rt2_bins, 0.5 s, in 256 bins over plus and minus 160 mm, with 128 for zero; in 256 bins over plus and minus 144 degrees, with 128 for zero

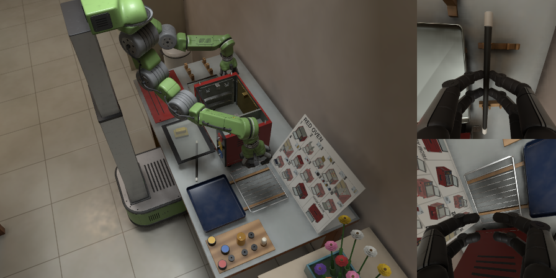R 404 -604 185, 24 0 -97, -94 26 -23, 20, tips 18 -18 131, 18 18 131, -18 19 130, -18 -19 130. L 580 72 48, 9 0 -100, 100 0 9, 5, tips 19 10 146, 18 -11 146, -18 -11 146, -18 10 146. Base. Camera -78 -1389 1442, 21 60 -77, 93 -38 -5

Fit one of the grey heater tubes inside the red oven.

0 128 128 128 128 128 128 213 128 128 128 128 128 128 128 128 128 128 128 128 98 132 230 128 126 128 255 128 128 128 128 128 128 128 128 128 128 128 128 128 128 128
